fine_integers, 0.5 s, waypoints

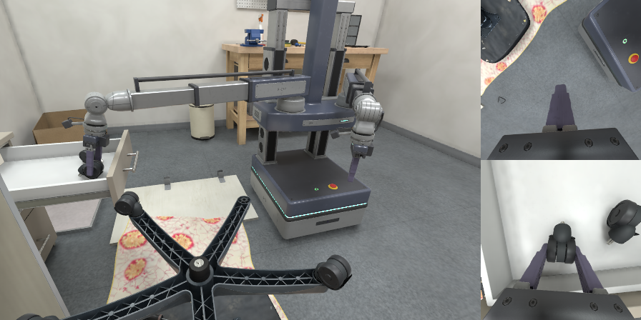R 223 -1012 523, -2 -25 -97, -98 21 -3, 49. L 500 -142 517, 0 0 -100, -83 56 0, 0. Camera 1096 -730 956, -85 26 -45, 28 96 2
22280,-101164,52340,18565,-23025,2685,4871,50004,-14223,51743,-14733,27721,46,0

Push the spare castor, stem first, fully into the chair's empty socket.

22263,-101154,52308,18567,-23027,2694,6671,50009,-14225,51701,-14732,27720,40,27
